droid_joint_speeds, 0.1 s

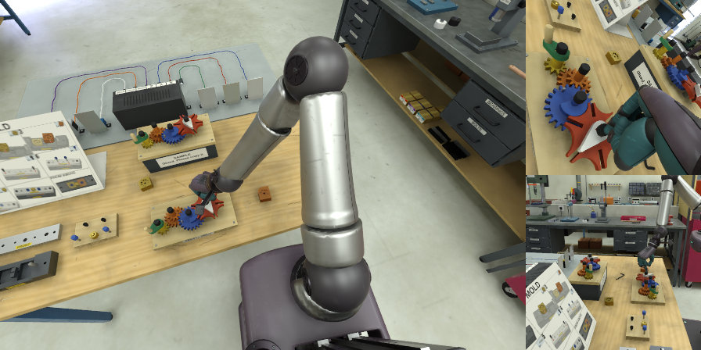R joints -1 49 35 121 18 -19 -53, 407 276 100, 1 1 -100, 63 78 1, 0, tips 21 44 81, 18 43 122, 6 43 75, -10 40 66, -23 39 60. Torso joints 765. Base. Camera 8 142 836, 53 -9 -84, -17 -99 0

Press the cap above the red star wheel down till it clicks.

[0.00, 0.04, 0.00, 0.00, -0.02, -0.03, 0.00, 1.00, 0.000, 0.000, 0.000, 0.000, 0.009, -0.003, 0.000, 0.000, 0.000, 0.000, 0.000, 0.000, 0.000, 0.000, 0.000, 0.000, 0.000, 0.000, 0.00]
